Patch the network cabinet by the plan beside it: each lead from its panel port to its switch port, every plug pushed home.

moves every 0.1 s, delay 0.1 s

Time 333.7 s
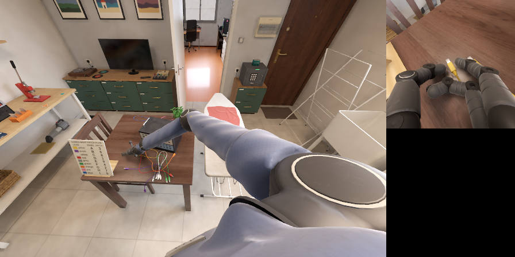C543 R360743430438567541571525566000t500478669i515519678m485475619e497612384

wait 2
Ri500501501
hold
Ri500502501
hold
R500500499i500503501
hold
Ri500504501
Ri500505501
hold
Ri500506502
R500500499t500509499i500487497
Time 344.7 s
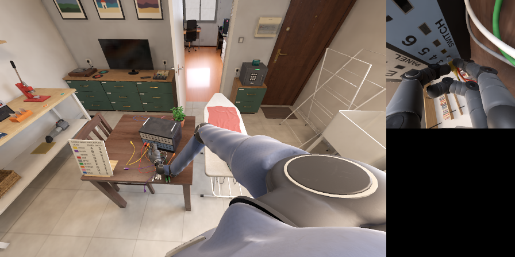C543 R407728435448508585455582465000t500489667i515513675m485475619e515631379

hold
R500498499501500501500e503506497
R500498500501499503500e506510495
Re507510494
R500498500e507509495
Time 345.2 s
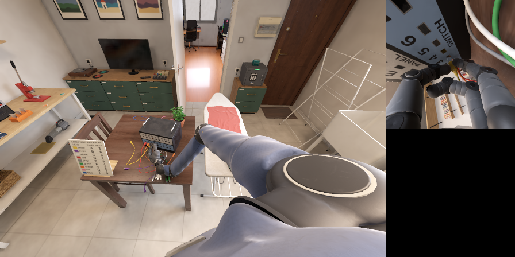C543 R407728435447506585453581465000t500489667i515513675m485475619e517633378

Re507508496
R501499499
R502499499e508507497
R502499499e510508496
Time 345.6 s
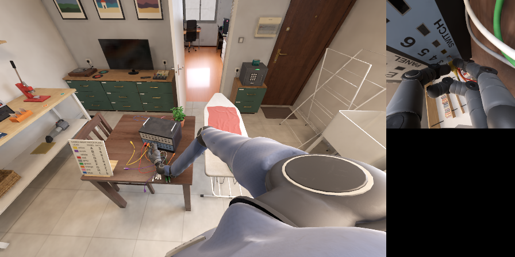C543 R407728435447506585453581465000t500489667i515513675m485475619e520636377

R502499500e509509495
R499498500e506508495
R498499499e505508495
R498498500e505506497
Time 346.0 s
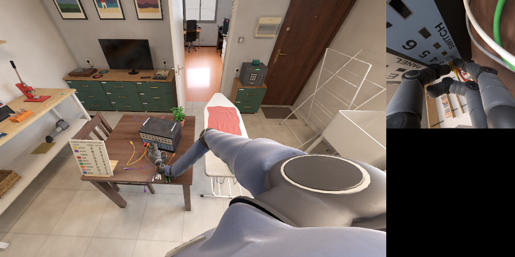C543 R407728435447506585453581465000t500489667i515513675m485475619e523639376

R499497501500500498500e505500501
R500497500499500497500
R501498500500500499500
R502499500501500503500
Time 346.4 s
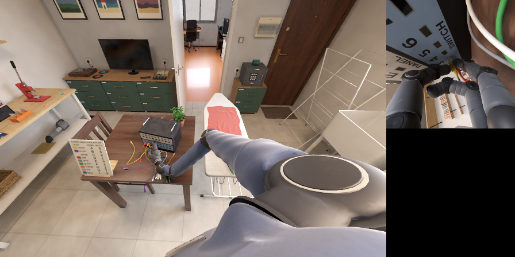C543 R407728436448508585455582465000t500490667i515513675m485475619e524638376

R501499500502500504500
R500499501502500504500
R499499501500500501500
R500498501499500498500
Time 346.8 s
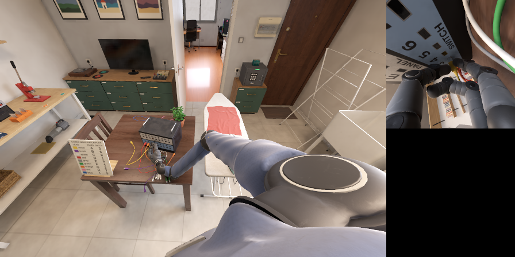C543 R407728436447503585451580466000t500490667i515514675m485475619e524640375

hold
hold
hold
R499498501500499496500
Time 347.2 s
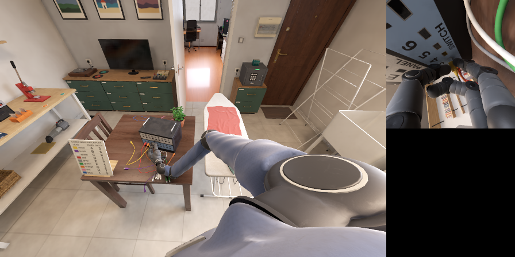C543 R407728436447505585452581465000t500490667i515514675m485475619e524639375

R499498502499499494500
R500498503501499500500
R501499503502500506500e500514489
R500499503501500501500e507510493
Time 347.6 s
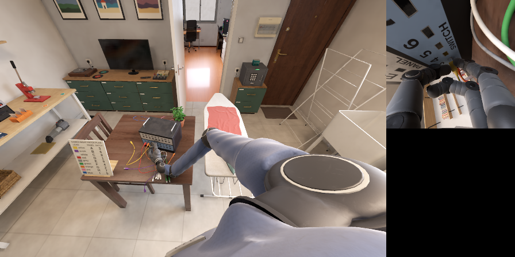C543 R407728437446506584454582465000t500490666i515515676m485475619e525640375

R499498503499499494500e512497504
R500498503500499498500
R501498502502500505500
R500499502501500504500
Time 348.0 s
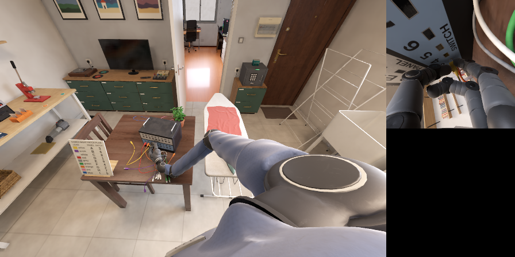C543 R407728437446506584455582465000t500491666i515515676m485475619e527641374

R499498502500500499500
hold
hold
hold
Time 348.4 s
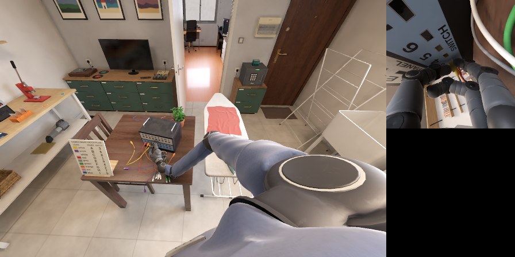C543 R407728437446506584454582465000t500491666i515515676m485475619e527641375

R500498503
R500498504
R500498505
hold
hold
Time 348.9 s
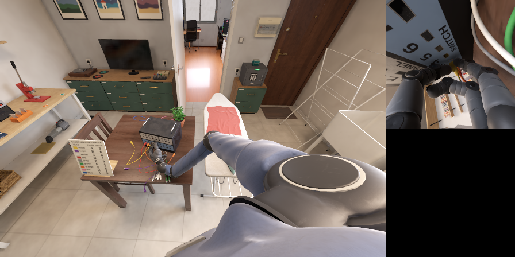C543 R408728438446506584454582465000t500491666i515515676m485475619e527641375

hold
hold
Rt500489501i500508500
Rt500485504i500510500
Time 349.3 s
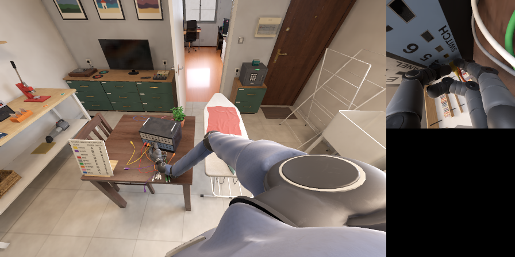C543 R408728438446506584454582465000t500491666i515515676m485475619e527641375

Rt500487502i500512501
Rt500487501i500509502
Rt500488500i500501501
Rt500488500i500497501
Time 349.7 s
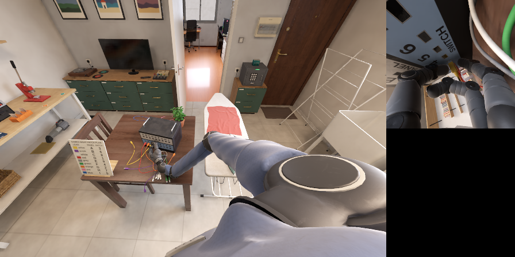C543 R408729438446505584454582466000t500483664i515527677m485475619e527641374

Rt500486501
R502497504499500500500t500484503
Rt500481505
R502496505t500477507i500499500
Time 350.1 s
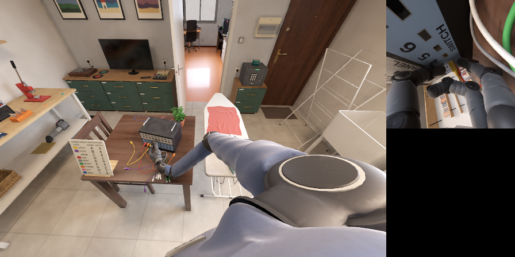C543 R407729437447506584455582466000t500476663i515523677m485475619e527642374

Rt500474508
Rt500472507
Rt500473506
Rt500475505
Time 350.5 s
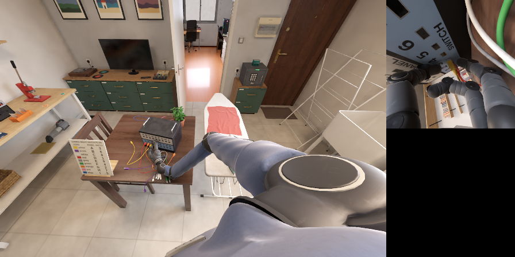C543 R407729437447505584455582466008t500467667i515523677m485475619e527642374

R510493503500500499500t500479503
R520491495501500496500t500483502
R523490488505499485500t500490499e515482516
R518488483512499471500e505475519
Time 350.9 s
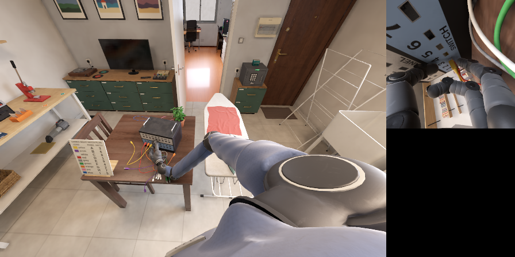C543 R412728434447507585459585468019t500457669i515523677m485475619e531639377

R508486478516498462500t500498498e494472519
R502486474517498459500e486473517
R498483474517497458500e480471516
R498483474516497458500i500500501e475469515
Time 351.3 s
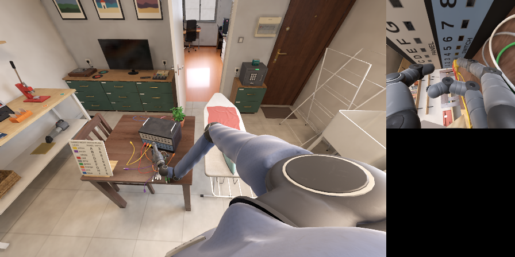C543 R416723425450515586511599489023t500453667i515523677m485475619e525627384

R498483475516496458500e471466514
R498484475515495457500e467464512
R494490478515494457500
R489499483514493457500
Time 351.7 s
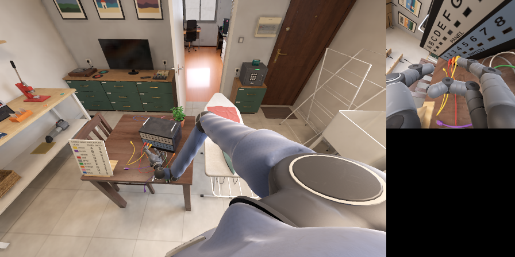C543 R415717416456524586566574513024t500452667i515523678m485475619e511612389

R486509492513492457500
R487515501512491457500
R489517506510490459500e526512502
R490517507508490462500
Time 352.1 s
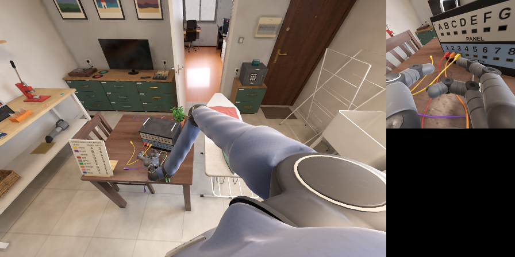C543 R410723415462531587592518534024t500452667i515523678m485475619e510609390

R490516507507490464500
R490515506506489465500
R490514505506489467500
R493508503503492478500
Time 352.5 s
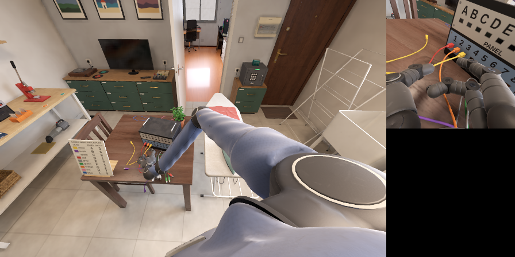C543 R406730418467538586582466546024t500452667i515523678m485475619e509610389

R497503499500497491500e498499500
R500499499499500498500
hold
R500499499
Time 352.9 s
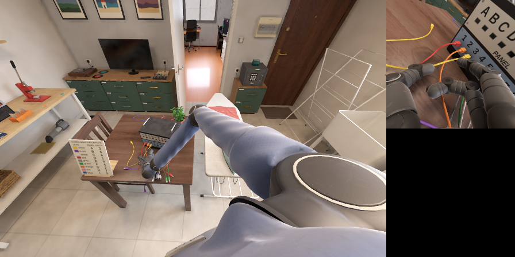C543 R405732419469541586574454549024t500452667i515523678m485475619e508609390

hold
hold
hold
Rt500491502i500510500m500501508
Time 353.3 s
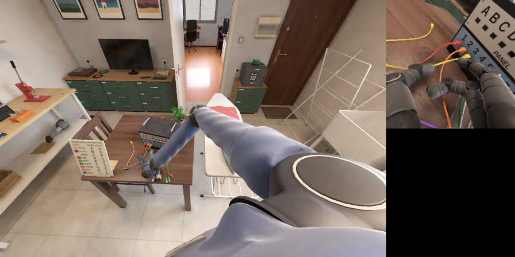C543 R405733419469541586574454549024t500452667i515523678m485475619e508609390

Rt500516501i500512500m500507512
Rt500518501i500513500m500507513
Rt500520500i500513500m500508513
Ri500513500m500509512
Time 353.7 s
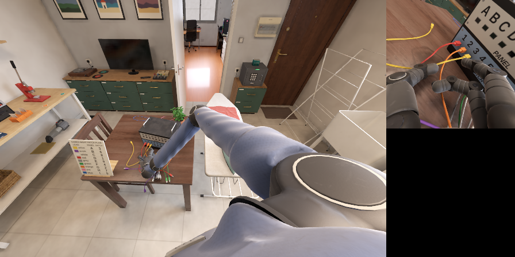C543 R405733419469541586574454549019t500467668i515537678m485481633e508609390

Rt500504500m500510512
Rt500502500m500511512
Rm500511511
Rm500512511
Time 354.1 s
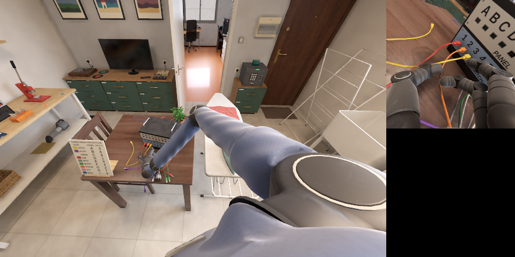C543 R405733419469541586574454549025t500471668i515546678m485493648e508609390

Rm500513510
Rt500500499i500501500m500514509
Rt500501499m500514509
Rm500492501
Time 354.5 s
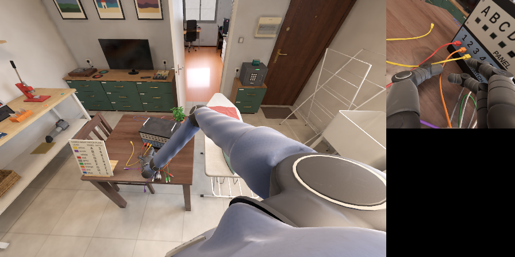C543 R405733419469541586574454549033t500472668i515546678m485509660e508609390

Rt500501499m500509506
Rt500499500m500516507
Rt500496503m500516507
Rt500491507m500517506
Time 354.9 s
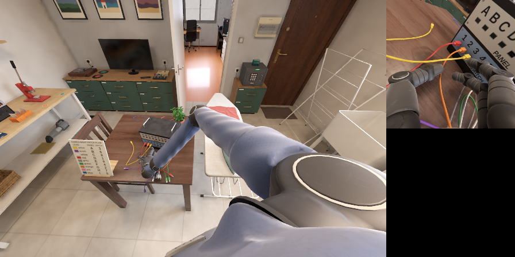C543 R405733419469541586574454549040t500471669i515546678m485521668e508609390

Rt500491507m500515505
Rt500492506m500514505
Rm500511504
Rt500498501m500508503
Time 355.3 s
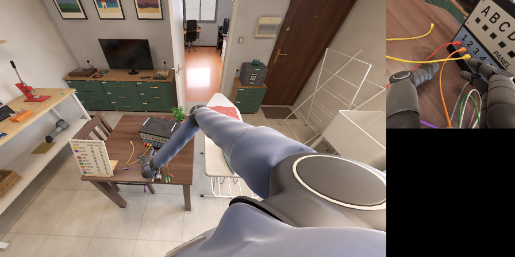C543 R405733419469541586574454549058t500461677i515546678m485536674e508609390

Rm500507503
Rm500506503
Rm500506503
hold
Rt500511500
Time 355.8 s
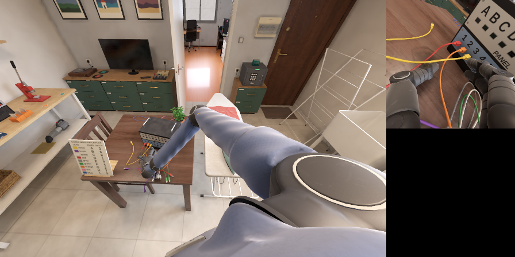C543 R405733419469541586574454549063t500460677i515546678m485546678e508609390

Rt500515501
Rt500515501
Rt500514500
Rt500509499
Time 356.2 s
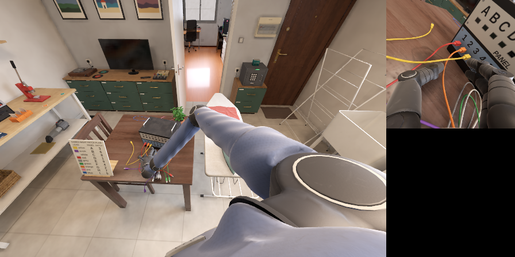C543 R405733419469541586574454549047t500477677i515546678m485547678e508609390

hold
hold
hold
hold
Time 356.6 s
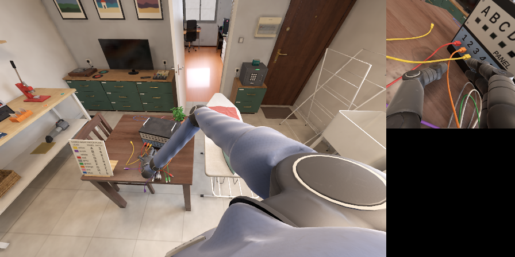C543 R405733419469541586574454549042t500482676i515546678m485547678e508609390

hold
R492498508e496499499
R485498515e489500497
R483500513e487502495
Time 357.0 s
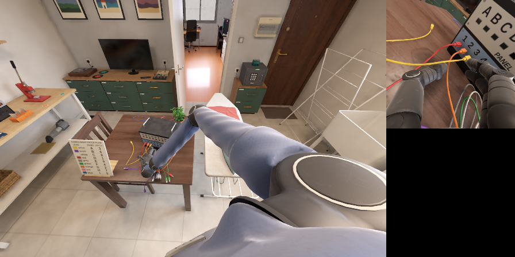C543 R401732422469541586574454549042t500482676i515546678m485547678e506608389

R488504505e489505494
R491505501e489505494
R492505501e489504494
R496503502e491502496
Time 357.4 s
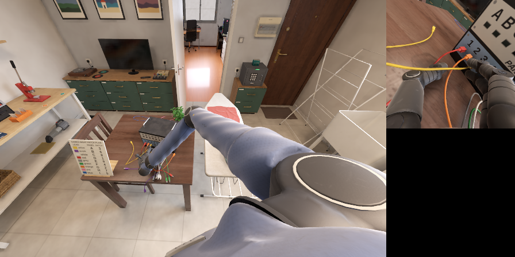C543 R397735424469541586574454549042t500482676i515546678m485547678e501609387

R499500503e495499499
R501498504e496497500
R501498504e496497500
R501497503e497497500
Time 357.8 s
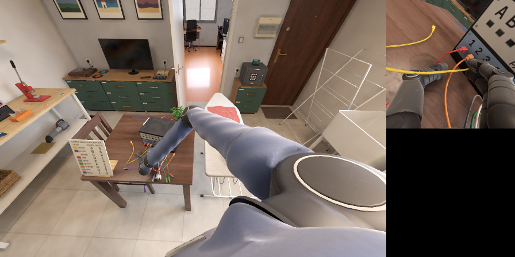C543 R397735426469541586574454549042t500482676i515546678m485547678e499607387

Re496498499
R501498501m500500499
Rm500502499e495498499
R502498501m500504499
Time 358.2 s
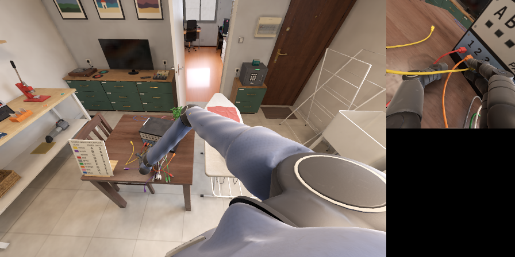C543 R397735427469541586574454549041t500482676i515546678m485545678e497606387

R502497500m500505500
R503497500i500503500m500507501
R503497501i500504500m500509502
Ri500506500m500508502
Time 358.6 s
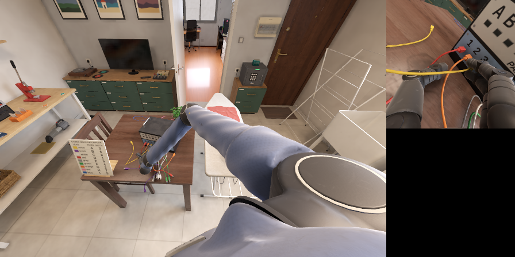C543 R398735426469541586574454549041t500482676i515545678m485546678e498605388

R501498504i500507500
R501498505m500508501
R501498506i500500501m500500499
R501499507
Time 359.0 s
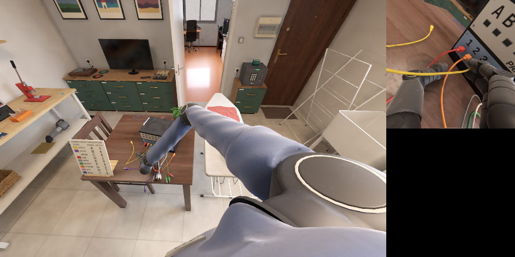C543 R399735427469541586574454549041t500482676i515546678m485545678e498605388

R502499507i500501501m500502499
R503499505i500506501m500507501
R503498505i500511502m500511502
R502497506i500514501m500513501
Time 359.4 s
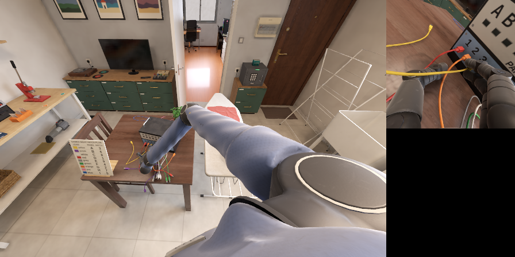C543 R399735428469541586574454549037t500482676i515542678m485542677e498605388

hold
R501497507
R500498507
hold
